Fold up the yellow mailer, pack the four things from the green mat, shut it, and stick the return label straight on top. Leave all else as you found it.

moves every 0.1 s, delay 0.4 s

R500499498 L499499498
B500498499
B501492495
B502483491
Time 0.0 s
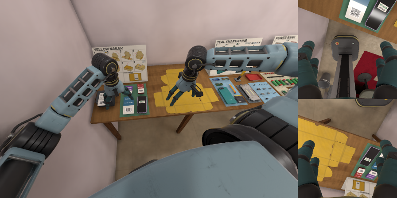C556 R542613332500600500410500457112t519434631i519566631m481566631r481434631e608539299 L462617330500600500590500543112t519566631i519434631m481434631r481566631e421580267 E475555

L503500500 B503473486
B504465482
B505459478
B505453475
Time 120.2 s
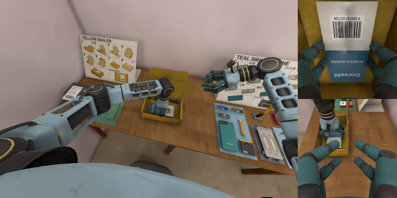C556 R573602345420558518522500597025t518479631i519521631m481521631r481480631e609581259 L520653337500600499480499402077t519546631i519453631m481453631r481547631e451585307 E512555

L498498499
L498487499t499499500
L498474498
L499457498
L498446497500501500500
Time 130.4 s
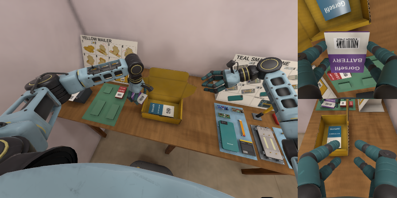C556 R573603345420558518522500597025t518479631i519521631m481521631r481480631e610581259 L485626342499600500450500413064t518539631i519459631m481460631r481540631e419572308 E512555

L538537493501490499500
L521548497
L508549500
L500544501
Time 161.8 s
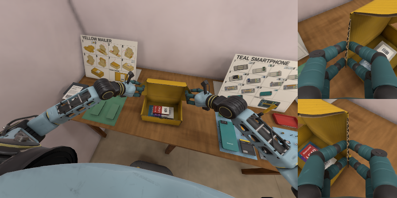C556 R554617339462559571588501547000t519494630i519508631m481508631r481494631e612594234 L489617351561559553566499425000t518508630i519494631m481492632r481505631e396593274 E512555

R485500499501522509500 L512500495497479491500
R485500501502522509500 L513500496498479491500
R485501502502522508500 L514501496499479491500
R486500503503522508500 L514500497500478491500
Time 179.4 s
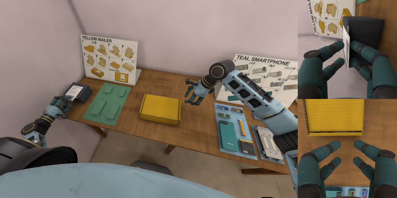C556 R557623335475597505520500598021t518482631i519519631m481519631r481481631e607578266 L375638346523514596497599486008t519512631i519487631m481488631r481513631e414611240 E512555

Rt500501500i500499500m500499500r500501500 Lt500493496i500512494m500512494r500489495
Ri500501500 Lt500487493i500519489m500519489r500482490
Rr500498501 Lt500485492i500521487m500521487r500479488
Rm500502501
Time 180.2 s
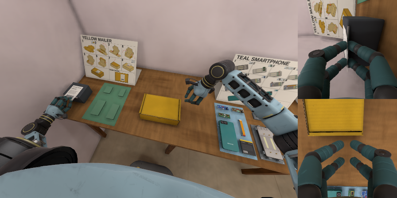C556 R557623335475597505520500598010t518487631i519513631m481513630r481486630e607578266 L375638346523514596497599486000t519506630i519494631m481494631r481506631e414611240 E512555

L509463492
L519457490499501501500e497491470
L531457490497502502500
R501500499 L544462492493505503500
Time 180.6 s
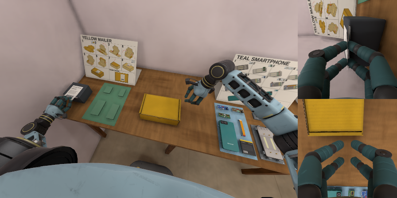C556 R557623335475597505520500598011t518486631i519514631m481514631r481486631e607578265 L375637346523514596497599486000t519505630i519494630m481495630r481506630e414611239 E512555

L555470495490507505500
L563477498487509506500
L567482500485510507500
L569485500484510507500
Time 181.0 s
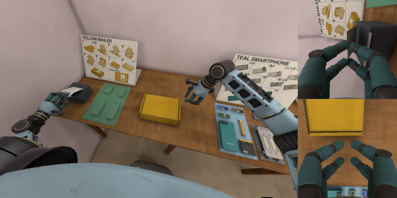C556 R557623335475597505520500598011t518486631i519514631m481514631r481486631e607578266 L380625344523516596496599484000t519505630i519494630m481494630r481505630e413609230 E512555

L570486501484511507500
L571487501484511507500
L570487501483511508500
L569486501483511508500
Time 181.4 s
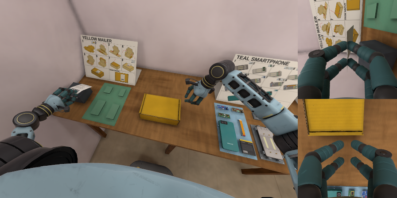C556 R557623335475597505520500598011t518486631i519514631m481514631r481486631e607578266 L396617343528529592490596473000t519505630i519494630m481495630r481505630e407601221 E512555

L569486501483510508500
L568487501484510507500
L568488500485509507500
R498500500500500498500 L565491498488507506500
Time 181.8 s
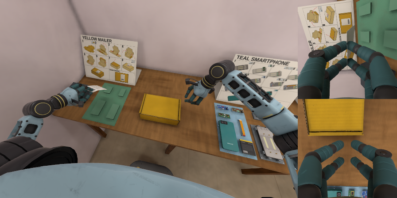C556 R557623335475597505520500598011t518486631i519514631m481514631r481486631e607578266 L422613344535550579476587456000t519505630i519494630m481495630r481505630e397594224 E512555

R495501503500500493500 L563495494
R491501506500500488500 L560500490498500501500
R488502508499500484500 L559505487503497498500
R487501508499500483500 L558509484508495496500
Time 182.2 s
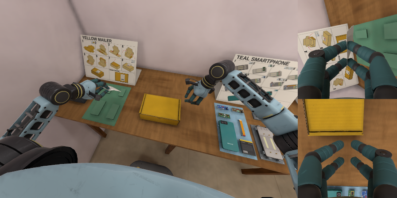C556 R557623335475597505520500598011t518486631i519514631m481514631r481486631e607578266 L445609344538566564464575445000t519505630i519494630m481494630r481505630e389591243 E512555

R489501508499500484500 L557512482512493494500
R492501506500500488500 L556513480514492493500
R495500503 L556513479515491492500
L557514479516490492500
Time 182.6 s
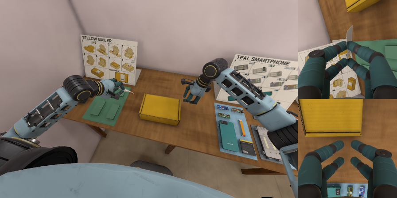C556 R554624337486599504520499598011t518486631i519514631m481514631r481486631e603577270 L465609342536571561461571441000t519505630i519494630m481494630r481505630e390591259 E512555

L557514479516490493500
L557514479516490493500
L556515479516490493500
L556515479515491493500
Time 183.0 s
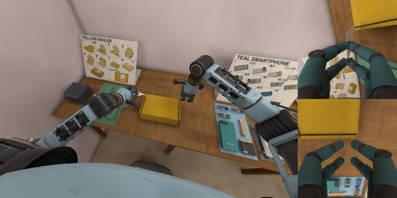C556 R552624339501600503520497598011t518486631i519514631m481514631r481486631e597576276 L483613337534559573471581449000t519505630i519494630m481494630r481505630e403605257 E512555

L556515479515491493500e553510476
L553514480514492494500
L546513483513493495500
L534509487510496496500
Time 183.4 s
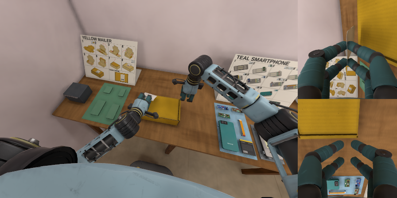C556 R551624340501600504520496598011t518486631i519514631m481514631r481486631e596576276 L500618332528542586484591461000t519505630i519494630m481494630r481505630e421615246 E512555

L519505491
L508502495
R499499499
hold
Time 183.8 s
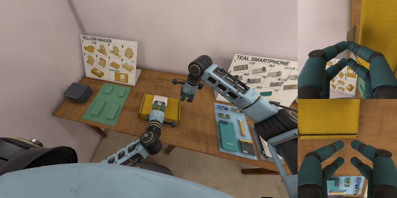C556 R551624340501600504520496598011t518486631i519514631m481514631r481486631e596576276 L515622327522528594493596473000t519505630i519494630m481494630r481505630e438618239 E512555

hold
R488501500 L500506501498500500500t499491496i500516491m500516491r500484491
R475502501 L501512503496499501500t499493497i500513493m500513493r500487493
R459503502 L501516502493499501500t500494498i500511495m500511495r500489494
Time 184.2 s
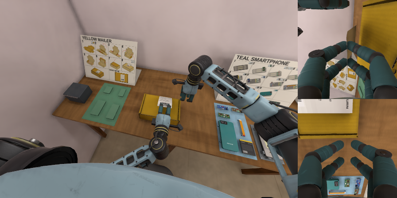C556 R551624340501600504520496598011t518486631i519514631m481514631r481486631e596576276 L521624324520521596496598480000t519505630i519494630m481494630r481505630e442618239 E512555

R449504503 L500516500491500502500t500495498i500510495m500510495r500490495
R443507503 L499515497490500502500i500509496m500509496r500491495
R445510503 L498512495490500502500t500496498i500508496m500508496r500492496
R459517502
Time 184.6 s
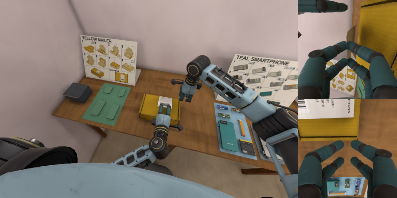C556 R548625340501600504520496598011t518486631i519514631m481514631r481486631e594576277 L522625325520522595496597478000t519505630i519494630m481494630r481505630e442618239 E512555

R474523500 L499503497496500501500m500507497
R488526500 Lt500496499i500507497r500493497
R495525499
R499518499 Lt500497499m500507497
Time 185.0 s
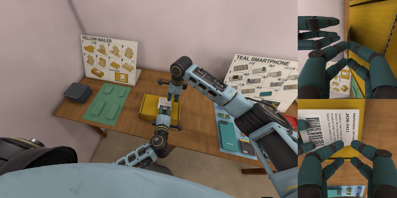C556 R534627341501600503520497598011t518486631i519514631m481514631r481486631e582578283 L522630325519531593494595469000t519505630i519494631m481494630r481506630e444618238 E512555

hold
R500504498500500500500
Rt501498501
Rt501497502r500497502 Li500507497m500506497
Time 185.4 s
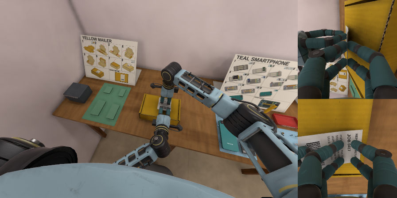C556 R525634342501600503520497598011t518486631i519514631m481514631r481486631e576581283 L522632324518536592493593465000t519506631i519493631m481494631r481506630e445618237 E512555

R500502499t501496502r500496502
hold
Rt500495502r500495502
R499503498t500495502r500495502
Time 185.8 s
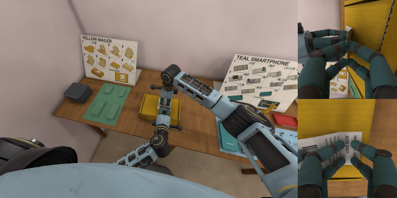C556 R525637342501600504520496598009t518488630i519514631m481514631r481489630e576581283 L522632324518536592493593465000t519506631i519493631m481494631r481506630e445618237 E512555

R499505498t500494502r500494502
R500506498
R500506498r500494502
R500507498t500494501
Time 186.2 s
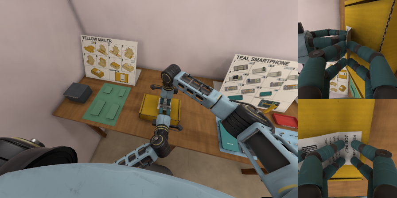C556 R525637342501600504520496598010t519488631i519514631m481514631r481488630e576581283 L522632324518536592493593465000t519506631i519493631m481494630r481506630e445618237 E512555

Rr500493502
Rt500493501
Rt500494502
Ri500501501m500502501
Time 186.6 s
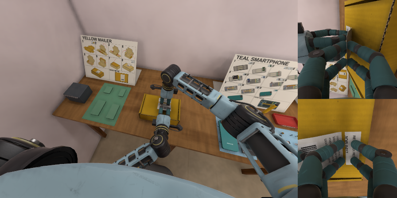C556 R525637342501600504520496598010t519488631i519514631m481514631r481488631e576581284 L522632324518536592493593465000t519506631i519493631m481494630r481506630e445618238 E512555

Rt500495501m500500501r500496501
Rt500501500i500495499m500495499r500504499
Rt500503499i500493498m500493498r500507498
R500507497m500493497 Li500505498m500505498r500495498
R500507498m500495498 Lt500499499i500502499m500502499r500498499
Rt500500501i500500499m500499500r500503500 Lt500501500i500499500m500499500r500501500
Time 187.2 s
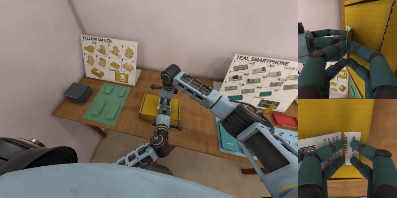C556 R525637343501600504520496598011t519486630i519513630m481513631r481487630e576581284 L522632324518536592493593465000t519506631i519493631m481494630r481506630e445618238 E512555

Rt500498501i500503501m500502501r500501500 L500500499t500503500i500497500m500497500r500503500
R501507501t500497502m500504502r500499501 Lt500505500i500495500m500495500r500505500
Rt500496501i500504501r500498501 Lt500512500i500489500m500489500r500512500
Rt500496502i500504502m500505502 Lt500513500r500513500
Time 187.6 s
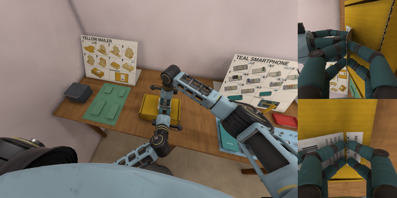C556 R525637342501600503520496598001t519490629i519507629m481507628r481491629e576582284 L522632325518536592493593465000t519506631i519493631m481493631r481506630e445618238 E512555

Ri500505502r500497502 Lt500512500i500493500r500513500
Rt500496502i500504502 Lr500509500
Lr500506500
R500508500 Lt500498499i500504499m500504499r500497499
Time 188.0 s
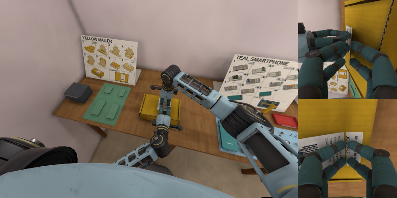C556 R525638342501600503520496598003t519490629i519509629m481507629r481490629e576582284 L522632324518536592493593465012t519515631i519486631m481487631r481514631e445618238 E512555

Lt500493499i500509497m500509498r500489498
Rt500496502i500504502 Lr500488498
Ri500505502m500505502
Lt500496499i500504499m500504499r500494499
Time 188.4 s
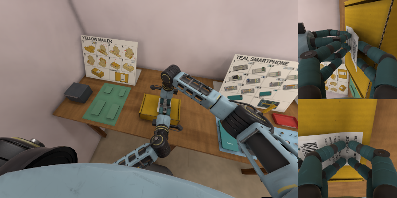C556 R525637343501600504520496598003t519490629i519509629m481508629r481490629e576582284 L522632324518536592493593465026t519523631i519482631m481482631r481524631e445618238 E512555

Lt500498500i500502501m500501500r500497500
Rt500495502 Lt500499500i500500501m500499500r500499500
R501507500r500497502 Li500499501m500498501r500501500
Li500498501r500501500
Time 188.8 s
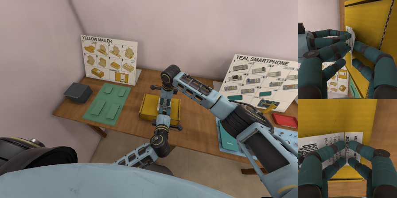C556 R525637342501600504520496598003t519490629i519509629m481508629r481490629e576582284 L522632324518536592493593465011t519517630i519490628m481490629r481515630e445618238 E512555

Lm500498501
Lt500501501i500498501m500498501r500501501
hold
Rr500497501 Lr500502501
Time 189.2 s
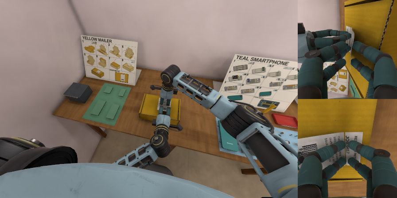C556 R525637342501600504520496598004t519490629i519509629m481509629r481490629e576582284 L522632324518536592493593465009t519516630i519491629m481490629r481514630e445618238 E512555

L500501502
R500508500 Li500499500
hold
Lm500499501
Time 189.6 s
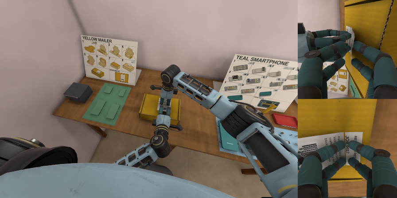C556 R525637343501600504520496598004t519489629i519510629m481509629r481490629e576582284 L522632324518536592493593465012t519516631i519489630m481488630r481515630e445618238 E512555

Rt500496501i500504501m500504501
Rr500498501
Ri500503501m500503501
Rt500499501i500499500m500499500r500502500 L499500498
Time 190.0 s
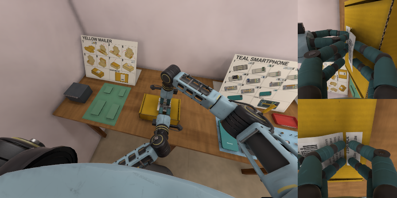C556 R525637343501600504520496598004t518489629i519510629m481509629r481490629e576582284 L522632325518536592493593465013t519517631i519488630m481488630r481516631e445618238 E512555

Rt500500501i500497499m500497499r500504499 L498499495
L498498491
L497497488
R501507500 L496497483
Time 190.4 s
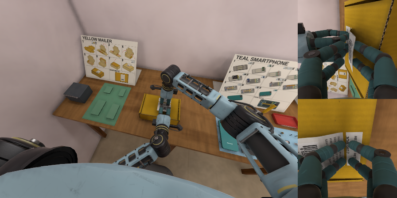C556 R525637343501600504520496598004t518489629i519510629m481509629r481490629e575582284 L522632325518536592493593465013t519517631i519488630m481487631r481516631e445618238 E512555

L495497476
L494500468
Ri500500501 L494504461t500498499i500498501m500498500r500498499
Ri500501501m500501501r500500501 L493517466t500501500i500494501m500495500r500501500
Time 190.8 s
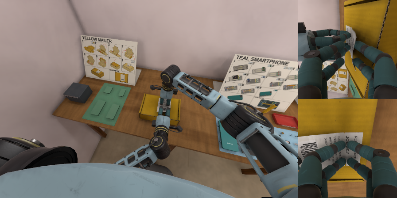C556 R525637342501600503519497598002t518489629i519507628m481507628r481489629e575582284 L521632322518536592493593465015t519519632i519488630m481487631r481520632e444618237 E512555

R501507499t500497502i500502502m500502502r500498502 L494531475i500494501
R501508499t500496502i500503502m500503502r500497502 L496540484
Ri500504502m500504502r500496502 L497541490
Rr500495502 L498532494
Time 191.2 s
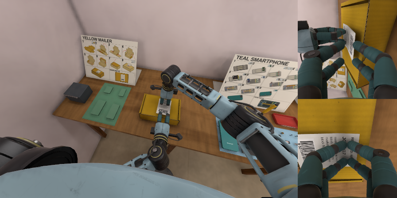C556 R525638343501600504520496598000t518492628i519507628m481507628r481493628e576582284 L520632313518536592493593465014t519517631i519487631m481486631r481517631e441617232 E512555

Ri500505502m500505502 L499519497
Rt500495502 L499509499
Rr500494502
hold
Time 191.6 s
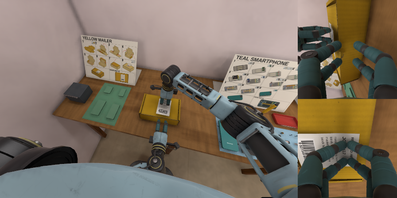C556 R525638343501600504520496598000t518492628i519507628m481507628r481493628e576582284 L518644307518535592493594465020t519518631i519482631m481482631r481518631e437616230 E512555

Ri500506502
Rm500506502 L500500502
R501508500497501500500 L501500505
R501508500495501500500 L502500509
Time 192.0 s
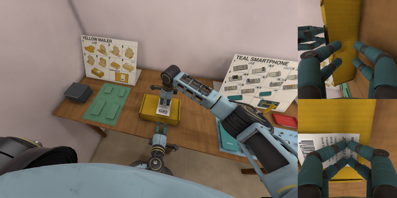C556 R525638343501600504520496598000t518492628i519507628m481507628r481493628e576582284 L518647306518535592493593465020t519518631i519482631m481482631r481518631e437616231 E512555

R500508494496500500500 L503500512
R498509486499500500500 L503500513
R497509479501500499500 L502500509499501500500
R496510474501500499500t500498501i500500501m500500501r500499501
R495511472501500499500t500501500i500494499m500494499r500504499 L500499501
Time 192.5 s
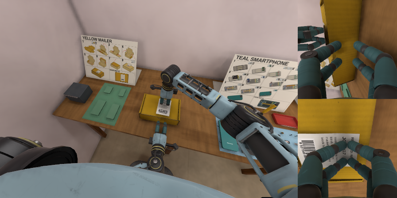C556 R525638343500600502520498598000t518492628i519508628m481508628r481492628e575582284 L518647308518536592493593465020t519518631i519482631m481482631r481518631e437616231 E512555

R495511472i500493498m500493498 Li500499500m500499500
R496511472500500499500i500494499m500494499
R496510472500500499500i500497500m500497500r500497502
R496510472501500499500t500495503i500500501m500500501r500496502
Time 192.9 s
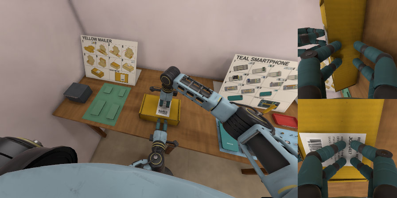C556 R524637338501600503520497598006t518491629i519513630m481513630r481491629e577583282 L519647310519536591493593464020t519518631i519482631m481482631r481518631e438617232 E512555

R496510474t500495502i500502501r500495502 Lm500498501
R497510480i500502501m500502501 Li500498500
Rt500494503i500502502r500494503
Rm500501502
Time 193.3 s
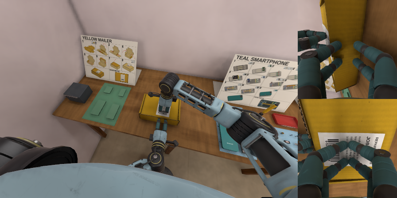C556 R523638330501600506520493598000t518494628i519509628m481509628r481495628e581586279 L519647311519536591493593464020t519518631i519482631m481482631r481518631e438617232 E512555

Rm500500501 Lm500497501
Li500499501
Rt500495502r500495502
R501503497t500493502i500501501m500502501r500493502 L497499496t500512500i500488500m500484500r500512500
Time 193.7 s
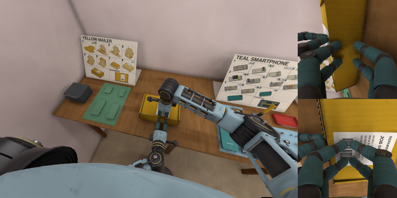C556 R521638325502600509521491597003t518493628i519512629m481512629r481494628e583588277 L519647311519536591493593464021t519518631i519482631m481482631r481518631e438617232 E512555

R501491499t500487502i500508501m500509501r500487502 L491497487i500485500m500481500
R506477500497500501500t500480502i500515501m500516501r500480502e506489505 L478491484m500481499
R514461500497500503500t500481502i500517501m500517501r500480502 L462481488i500495500m500494500e461490491
R529456497497499505500i500512500 L449473495m500502500
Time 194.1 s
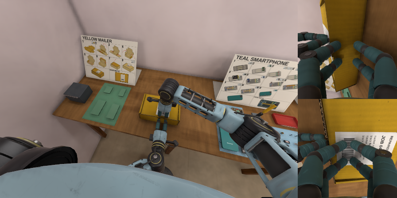C556 R521638325501600508521492597004t518492629i519513630m481512630r481493629e583588278 L519647311519536591493593464021t519518631i519481631m481482631r481518631e438617233 E512555

R546463495498499508500t500495500r500493500 L440469501i500501500m500505500
R560473494499500510500 L438467504i500501500
R567479493500500511500 L439467505
R569482492500500511500 L445470504
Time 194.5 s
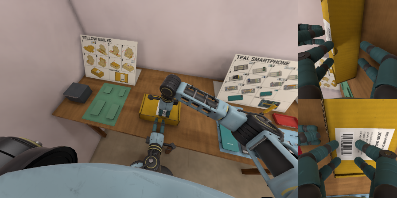C556 R523632324500600506521494598033t518475631i519524631m481524631r481477631e585585277 L513644306519537591493593464046t519530631i519468631m481464631r481530631e431615228 E512555

R567482492501500511500 L454475503
R560484493500500510500 L467481502e469478507
R550487494500500508500 L481489501
R535491496500500506500
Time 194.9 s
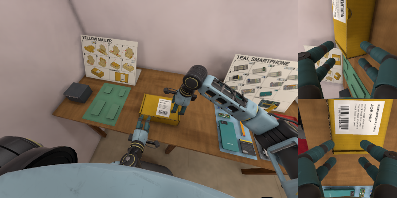C556 R537623323492600504521497598044t518470631i519530631m481530631r481470631e601582270 L496636307520537591493593463046t519530631i519469631m481468631r481530631e412608228 E512555

R520495497 L497499500501499500500
hold
hold
hold
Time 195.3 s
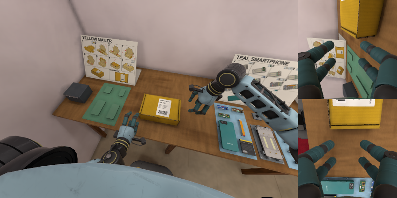C556 R557617321479598505521499598045t518470631i519530631m481530631r481470631e614578256 L481628308520537591493593464045t519530631i519469631m481469631r481530631e400599230 E512555

hold
hold
hold
hold
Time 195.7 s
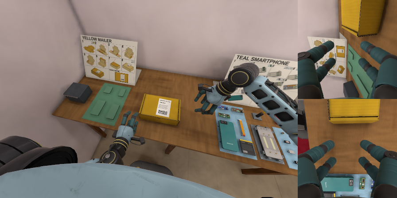C556 R564615320475597505521500598045t518470631i519530631m481530631r481470631e616577253 L480627309519536591493593465045t519530631i519469631m481469631r481530631e399599230 E512555

hold
hold
hold
hold
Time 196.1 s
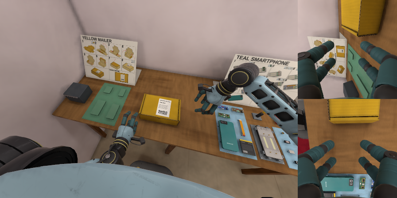C556 R564615320475597505521500598045t518470631i519530631m481530631r481470631e616577253 L480627308519536591493593465045t519530631i519469631m481469631r481530631e399599230 E512555

hold
hold
hold
hold
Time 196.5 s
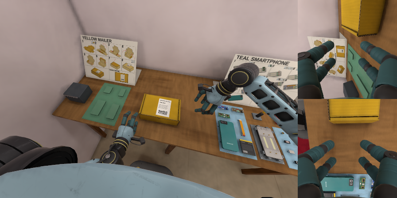C556 R564615320475597505521500598045t518470631i519530631m481530631r481470631e616577253 L480627308519536591493593465045t519530631i519469631m481469631r481530631e399599230 E512555

done
